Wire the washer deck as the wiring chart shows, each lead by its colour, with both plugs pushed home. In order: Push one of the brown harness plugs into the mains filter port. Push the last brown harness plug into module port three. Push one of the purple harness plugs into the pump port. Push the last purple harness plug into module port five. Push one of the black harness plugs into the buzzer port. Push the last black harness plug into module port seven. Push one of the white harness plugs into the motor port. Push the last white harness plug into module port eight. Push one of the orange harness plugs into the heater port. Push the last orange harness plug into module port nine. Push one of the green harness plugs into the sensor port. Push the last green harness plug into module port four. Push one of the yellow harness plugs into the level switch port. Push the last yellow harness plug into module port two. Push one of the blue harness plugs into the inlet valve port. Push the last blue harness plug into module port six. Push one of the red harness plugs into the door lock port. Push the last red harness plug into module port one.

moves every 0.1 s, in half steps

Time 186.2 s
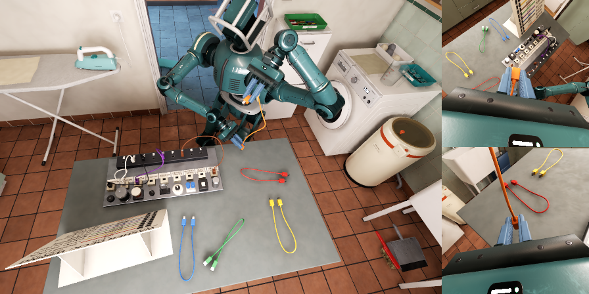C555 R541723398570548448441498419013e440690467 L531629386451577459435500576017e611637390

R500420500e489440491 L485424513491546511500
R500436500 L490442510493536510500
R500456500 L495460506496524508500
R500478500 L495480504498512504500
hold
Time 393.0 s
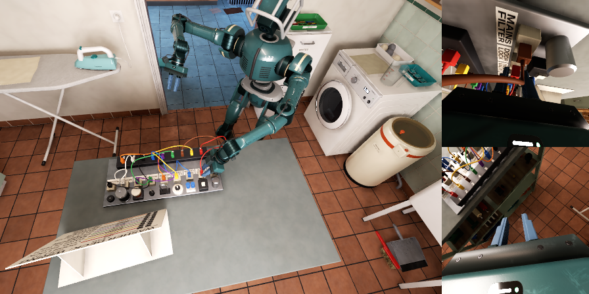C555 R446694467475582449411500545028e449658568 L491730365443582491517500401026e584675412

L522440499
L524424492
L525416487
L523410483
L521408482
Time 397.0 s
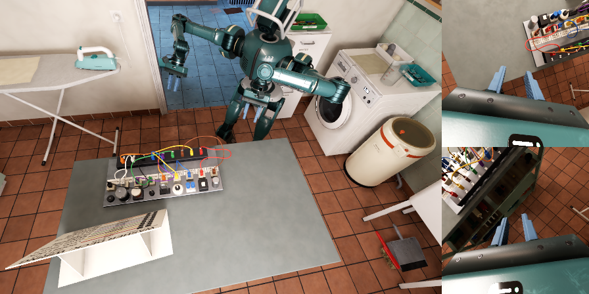C555 R446694467475582449411500545028e449658568 L543680406484590460407500536040e625639411

hold
hold
hold
hold
hold
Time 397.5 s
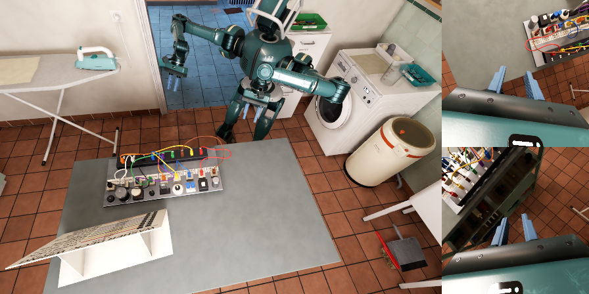C555 R446694467475582449411500545028e449658568 L543680406485590460407500536040e625639411

hold
hold
hold
hold
hold
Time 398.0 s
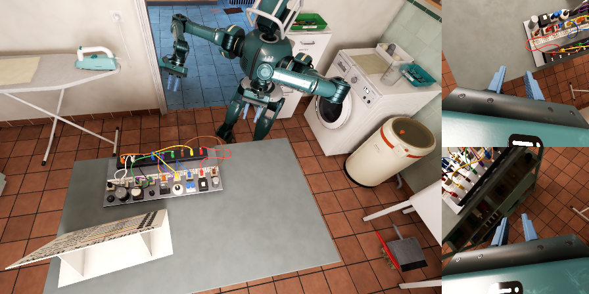C555 R446694467475582449411500545028e449658568 L543680406485590460407500536040e625639411

done
